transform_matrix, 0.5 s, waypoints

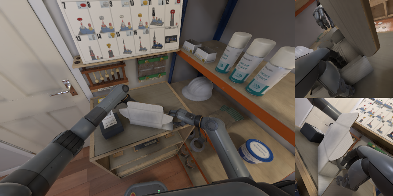R 443 -204 95, 35 36 -87, 60 62 50, 32, tips 19 27 122, 26 75 125, 6 75 124, -13 40 67. L 559 15 26, -2 -3 -100, 32 95 -3, 64, tips 17 -7 124, 27 -87 125, 6 -87 124, -13 -40 67. Base. Head -7 47. Camera 126 -10 653, 68 -8 -73, -12 -99 0
right matrix: -0.718 0.604 0.346 0.443 0.696 0.623 0.358 -0.204 0.001 0.498 -0.867 0.095; gripper: 0.032; thumb: 0.019 0.027 0.122; index: 0.026 0.075 0.125; middle: 0.006 0.075 0.124; ring: -0.013 0.040 0.067
left matrix: -0.948 0.318 -0.016 0.559 0.319 0.947 -0.028 0.015 0.006 -0.032 -0.999 0.026; gripper: 0.064; thumb: 0.017 -0.007 0.124; index: 0.027 -0.087 0.125; middle: 0.006 -0.087 0.124; ring: -0.013 -0.040 0.067
base: 0.000 0.000 0.000
head: -0.121 0.819

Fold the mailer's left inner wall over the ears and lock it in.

right matrix: -0.719 0.604 0.345 0.445 0.696 0.622 0.360 -0.204 0.002 0.498 -0.867 0.094; gripper: 0.041; thumb: 0.017 0.017 0.124; index: 0.026 0.076 0.125; ring: -0.013 0.041 0.066
left matrix: -0.947 0.319 -0.026 0.558 0.319 0.948 0.008 0.018 0.028 -0.001 -1.000 0.014; gripper: 0.065; thumb: 0.017 -0.006 0.124; middle: 0.006 -0.090 0.127; ring: -0.013 -0.040 0.068
